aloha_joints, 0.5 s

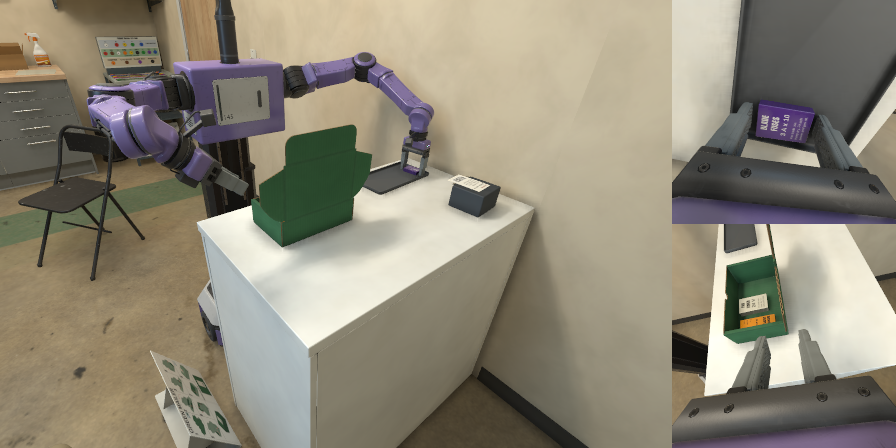R joints 99 40 83 44 110 109 -120, 643 -263 1117, 0 76 -65, 100 0 0, 36. L joints 130 68 25 82 87 78 -101, 488 529 918, 0 0 -100, -99 -15 0, 74. Torso joints 783. Base. Camera 1309 -523 1442, -66 54 -52, 61 79 4
[2.267, 1.195, 0.438, 1.437, 1.512, 1.362, -1.769, 0.79, 1.720, 0.701, 1.442, 0.763, 1.916, 1.906, -2.099, 0.39, 0.783, 0.000, 0.000, 0.000]

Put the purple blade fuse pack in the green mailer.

[2.376, 1.206, 0.410, 1.458, 1.472, 1.457, -1.798, 0.60, 1.720, 0.706, 1.443, 0.771, 1.917, 1.903, -2.096, 0.39, 0.783, 0.000, 0.000, 0.000]
